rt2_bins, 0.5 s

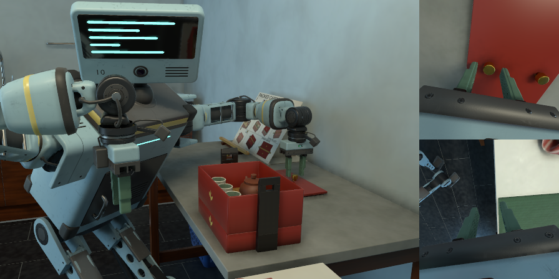R 411 -336 191, 1 0 -100, 88 -48 1, 41. L 433 485 44, -1 -1 -100, -59 -81 1, 43. Base. Camera 955 -837 479, -55 81 -22, 83 56 1

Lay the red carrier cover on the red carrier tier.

0 128 128 128 128 128 128 161 128 128 118 128 128 128 154 128 128 128
